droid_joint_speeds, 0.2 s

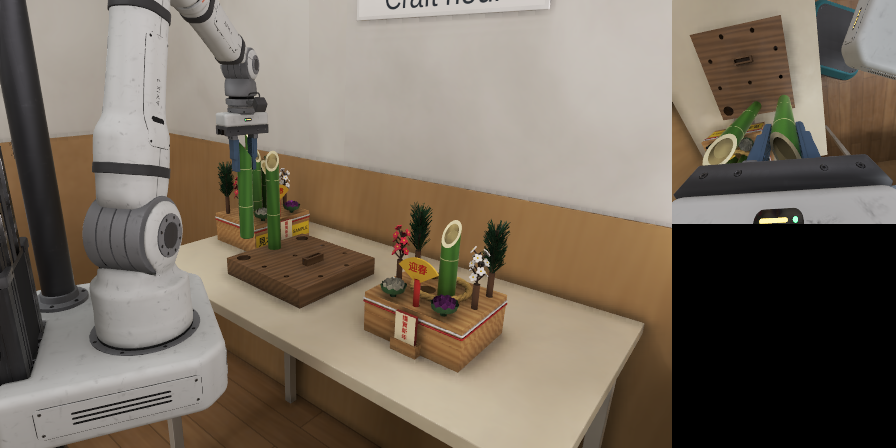R joints -56 9 111 0 61 -54, 307 362 280, -1 0 -100, -94 -33 1, 32. Torso joints 433. Base. Camera 69 -748 507, 37 87 -31, 92 -39 1

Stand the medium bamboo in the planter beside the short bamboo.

[0.36, -0.25, -0.13, -0.01, 0.39, 0.59, 1.00, 0.000, 0.000, 0.000, 0.00]
